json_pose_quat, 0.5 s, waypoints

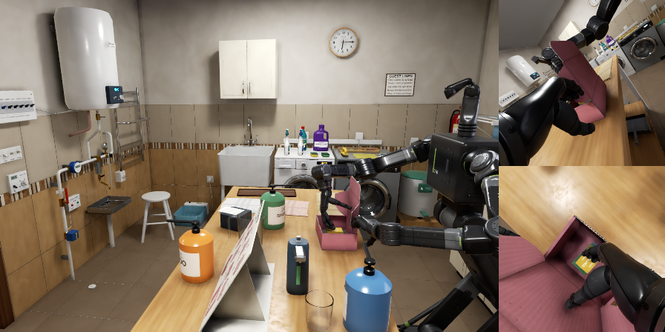R 467 0 969, -77 19 -61, 64 27 -72, 96, tips 14 -12 123, 21 104 125, 5 107 125, -12 103 122, -28 104 102. L 402 164 964, 14 -58 -80, -19 78 -60, 66, tips 15 -6 125, 21 -87 125, 4 -87 125, -13 -87 121, -25 -88 110. Base. Camera 743 1427 1537, 9 -97 -23, -100 -9 -1
{"right": {"position": [0.467, 0.000, 0.969], "rotation": [0.398, -0.575, -0.689, 0.192], "gripper": 0.096, "thumb": [0.014, -0.012, 0.123], "index": [0.021, 0.104, 0.125], "middle": [0.005, 0.107, 0.125], "ring": [-0.012, 0.103, 0.122], "little": [-0.028, 0.104, 0.102]}, "left": {"position": [0.402, 0.164, 0.964], "rotation": [0.038, -0.113, 0.943, -0.311], "gripper": 0.066, "thumb": [0.015, -0.006, 0.125], "index": [0.021, -0.087, 0.125], "middle": [0.004, -0.087, 0.125], "ring": [-0.013, -0.087, 0.121], "little": [-0.025, -0.088, 0.110]}, "base": [0.000, 0.000, 0.000]}

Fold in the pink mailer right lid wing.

{"right": {"position": [0.465, -0.003, 0.955], "rotation": [0.407, -0.575, -0.681, 0.202], "thumb": [0.015, -0.012, 0.123], "index": [0.021, 0.106, 0.125], "middle": [0.003, 0.120, 0.122], "ring": [-0.021, 0.133, 0.108], "little": [-0.028, 0.105, 0.102]}, "left": {"position": [0.461, 0.125, 0.984], "rotation": [-0.021, 0.009, 0.957, -0.289], "index": [0.021, -0.088, 0.125], "ring": [-0.012, -0.089, 0.121], "little": [-0.028, -0.090, 0.109]}}
